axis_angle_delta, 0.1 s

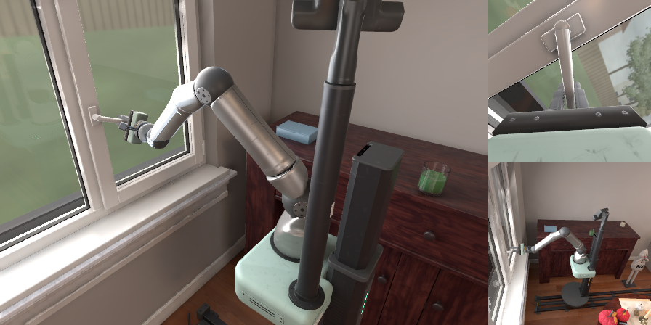R 776 72 1143, 100 -1 3, -4 -39 92, 17. Base. Camera -264 667 1559, 54 -70 -47, -79 -61 1

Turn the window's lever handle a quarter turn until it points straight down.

position: 0.1 1.7 -3.1; rotation: 0.99 0.15 0.08 12.2; gripper: 0.0
